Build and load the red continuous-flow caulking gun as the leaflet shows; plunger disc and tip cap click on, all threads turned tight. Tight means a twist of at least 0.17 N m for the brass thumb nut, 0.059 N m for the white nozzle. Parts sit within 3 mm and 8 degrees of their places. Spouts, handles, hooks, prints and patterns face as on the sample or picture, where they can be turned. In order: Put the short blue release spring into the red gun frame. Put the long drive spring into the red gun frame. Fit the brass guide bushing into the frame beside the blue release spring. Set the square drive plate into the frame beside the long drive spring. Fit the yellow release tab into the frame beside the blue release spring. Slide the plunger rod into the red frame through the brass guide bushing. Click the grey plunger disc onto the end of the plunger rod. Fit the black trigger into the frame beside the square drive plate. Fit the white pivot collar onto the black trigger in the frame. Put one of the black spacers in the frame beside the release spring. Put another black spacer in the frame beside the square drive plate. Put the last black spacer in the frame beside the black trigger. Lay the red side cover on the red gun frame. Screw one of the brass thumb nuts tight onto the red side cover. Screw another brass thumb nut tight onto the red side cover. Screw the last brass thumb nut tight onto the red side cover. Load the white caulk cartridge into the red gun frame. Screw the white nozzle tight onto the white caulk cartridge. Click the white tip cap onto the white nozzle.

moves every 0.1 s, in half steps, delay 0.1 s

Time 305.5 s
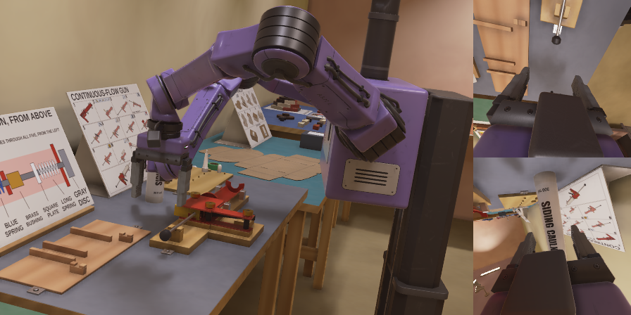C512 R463595645479528594402500478073e512524645 L473589545501600501596500470087e521504483

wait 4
R498502510
R495506522
R489512540
R487516553
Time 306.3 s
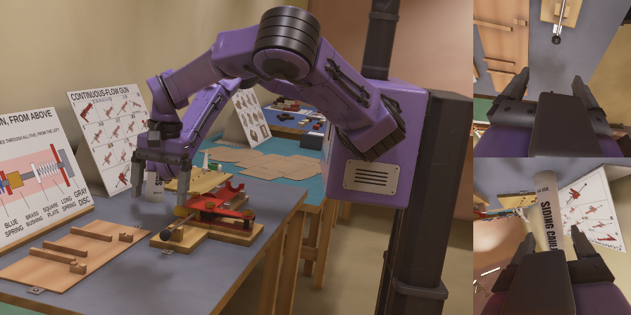C512 R463595647479528594402500478073e512524646 L473589545501600501596500470087e521504483

R488516557e498518548
R489514553
R492510538
R495506522501500502500
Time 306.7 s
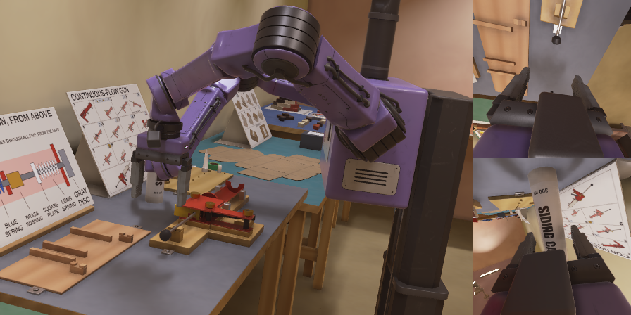C512 R461598656479528594402500478073e511527653 L473589545501600501596500470087e521504483

R498504510
hold
hold
R500500500500500500471
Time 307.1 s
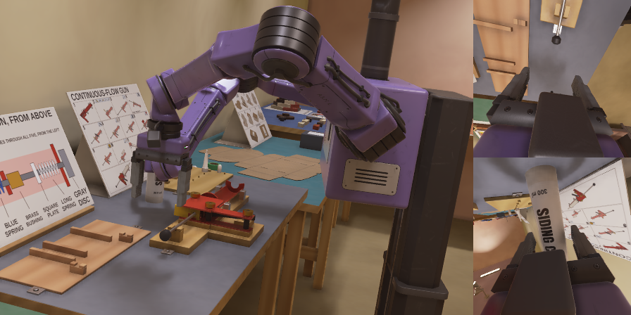C512 R460598658479527594402500478073e511528655 L473589545501600501596500470087e521504483

hold
hold
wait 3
R502492499500500500492
R502482499
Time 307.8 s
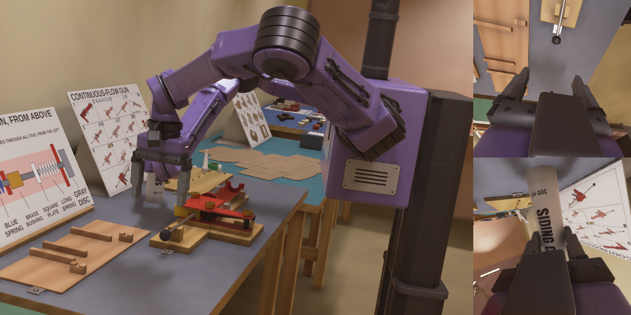C512 R460598658479527594402500478049e511528655 L473589545501600501596500470087e521504483

R504464499494502499500
R507450499490502500500
R514442498480506501500e516450538
R523448499473506502500
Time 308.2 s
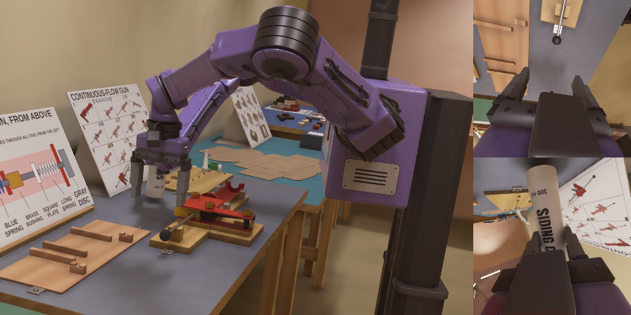C512 R461593658480532593402499479048e512523657 L473590545501600501596500470087e521504483

R530458499464510501500
R536470499460510502500
R539478496460510502500
R543484495460510502500
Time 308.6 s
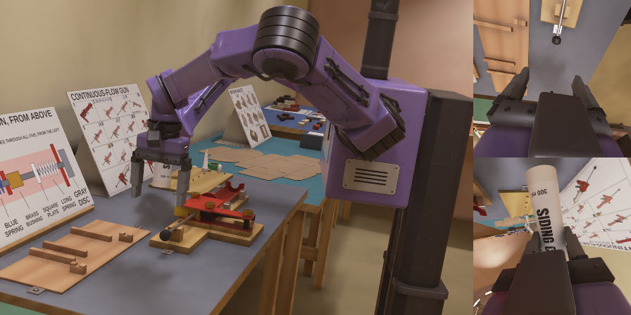C512 R466587658484551585401494485048e517515667 L473589545501600501596500470087e521504483

R543488495460510502500e537490576
R546492496457510502500e540498579
R546498496457510502500
R546498496457510502500
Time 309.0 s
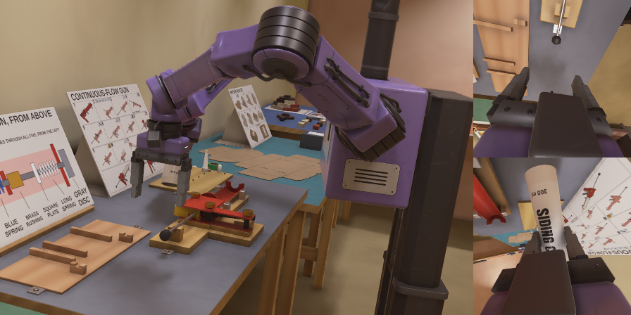C512 R473585657487570570401490492048e523513680 L473589545501600501596500470087e521504483

R546500496457510502500
R546500496457510502500
R546502496457510502500
R546504496457510502500
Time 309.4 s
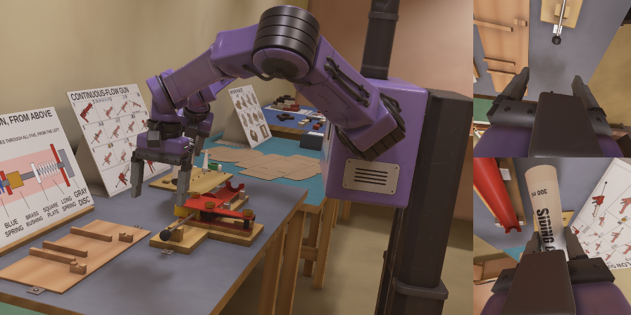C512 R481586656490586550401488501048e532514693 L473589545501600501596500470087e521504483

R546506496459510500500e561538567
R545508494459510500500e565538563
R545510494459510500500e571540561
R543510495457510502500e573542554
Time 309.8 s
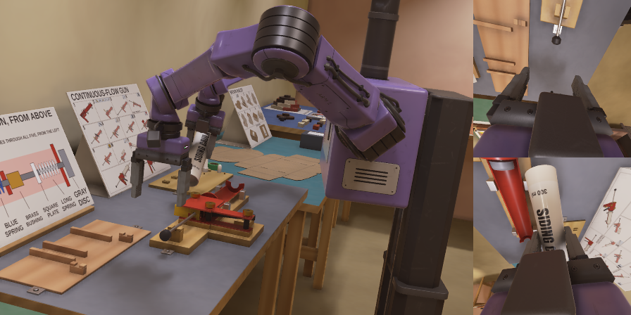C512 R489587655491596527401488510048e542519705 L473589545501600501596500470087e521504483

R543510495457510502500
R544512497456510500500
R544516497457510502500
R541516497459510500500
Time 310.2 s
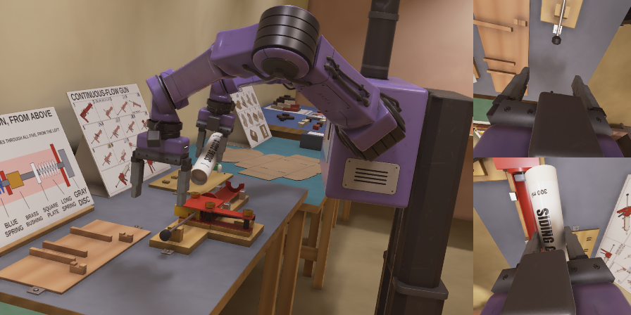C512 R496590655491600501402491518048e556527714 L473589545501600501596500470087e521503483

R540518495459510500500
R537518495459510500500
R536524496459510500500
R533526496463510502500
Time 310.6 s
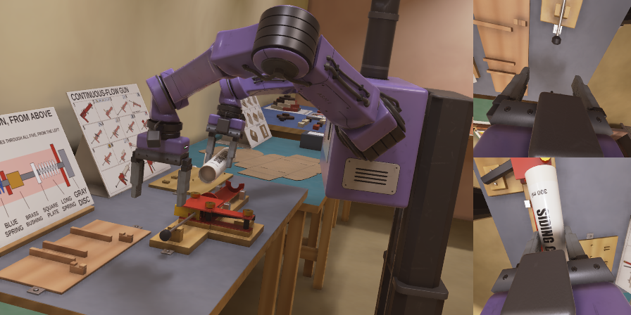C512 R502594654490597477403496525048e571534719 L473589545501600501596500470087e521503483

R527526498472508500500
R520522499483504501500
R510514500492502499500
hold
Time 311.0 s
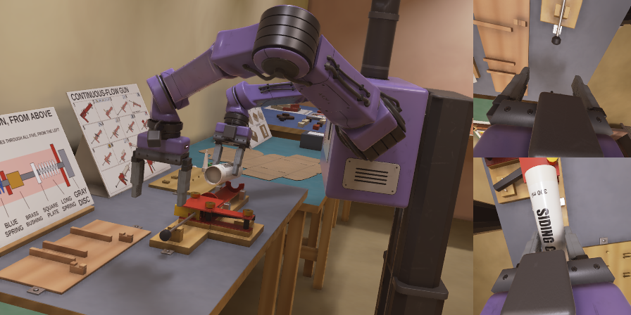C512 R507598653488592462404500530048e583538720 L473589545501600501596500470087e521503483

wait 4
R502496499
hold
hold
R502500499
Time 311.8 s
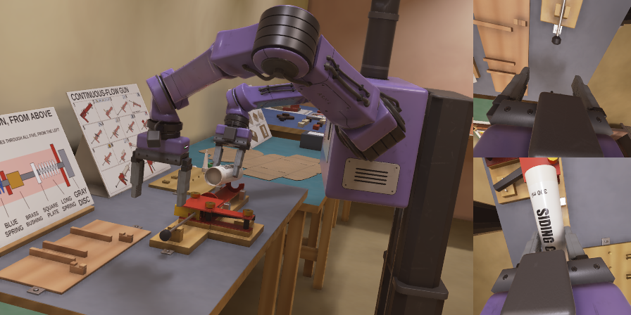C512 R507599653488591461405500530048e583539720 L473589545501600501596500470087e521503483

R502506499
R502516499
R503522500
R503522503
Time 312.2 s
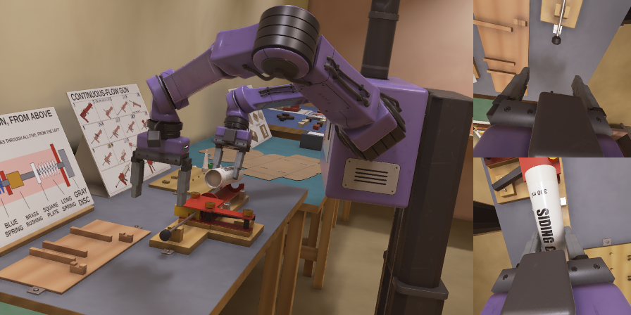C512 R507601653488591461405500530048e583539720 L473589545501600501596500470087e521503483

R504518505
R504514507503500500500
R505514506507500499500
R503516503512500498500
